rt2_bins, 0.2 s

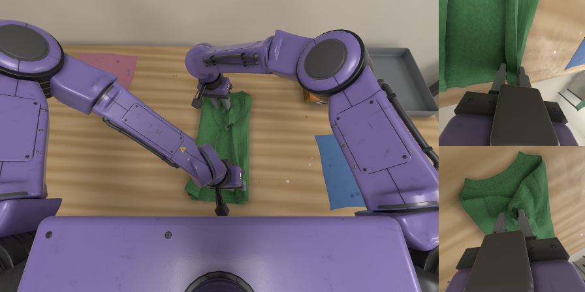R 542 -11 37, 0 -27 -96, -31 -92 25, 28. L 252 -53 37, 0 -43 -90, -7 -90 43, 26. Base. Head 0 66. Camera 110 0 651, 41 0 -91, 0 -100 0

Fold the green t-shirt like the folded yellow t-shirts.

0 128 137 129 146 129 135 178 128 131 126 153 129 128 185 128 128 128 128 128
